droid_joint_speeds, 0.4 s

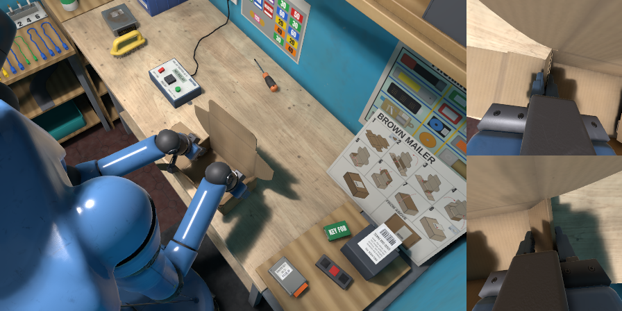R joints -16 -5 108 -10 -84 17, 469 -144 47, 36 -9 -93, -5 -100 7, 41. L joints -25 -4 102 -12 -69 24, 496 72 41, 53 -3 -85, -4 -100 0, 6. Torso joints 818. Base. Camera 55 -467 1188, 38 33 -87, 66 -75 0

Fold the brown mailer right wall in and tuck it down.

[0.00, 0.00, 0.00, -0.04, -0.01, -0.01, 0.70, 0.01, 0.00, 0.00, 0.00, 0.00, 0.00, 1.00, 0.000, 0.000, 0.000, 0.000]
